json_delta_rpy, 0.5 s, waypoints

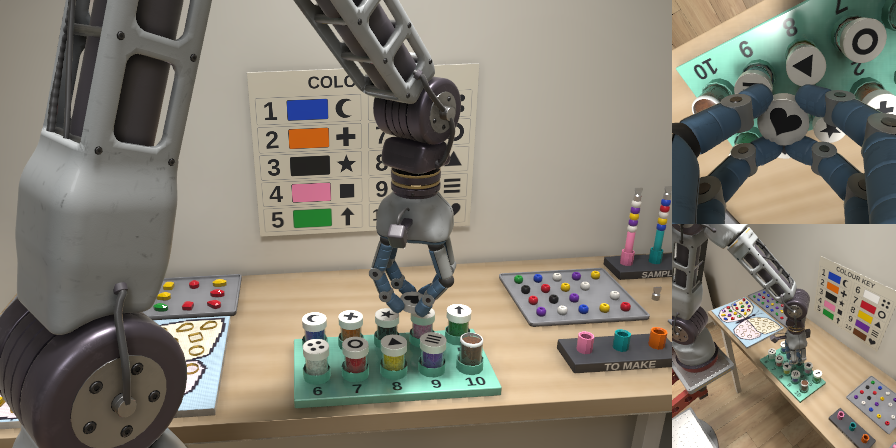R 559 -334 120, 1 -1 -100, 43 90 0, 14, tips 20 -14 146, 18 15 146, -18 8 145, -18 -9 145. Camera -156 -170 537, 92 -8 -39, -10 -99 -3

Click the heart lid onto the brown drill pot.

{"arm": {"position": {"x": -15.9, "y": -68.7, "z": -22.3}, "rotation": {"roll": -0.5, "pitch": -0.1, "yaw": 19.6}, "grip": 0.00, "thumb": {"thumb_x": -1.2, "thumb_y": 10.7, "thumb_z": -4.8}, "index": {"index_x": 1.0, "index_y": -18.0, "index_z": -8.0}, "middle": {"middle_x": 1.0, "middle_y": -5.1, "middle_z": -2.2}, "ring": {"ring_x": 1.0, "ring_y": 7.5, "ring_z": -3.2}}}
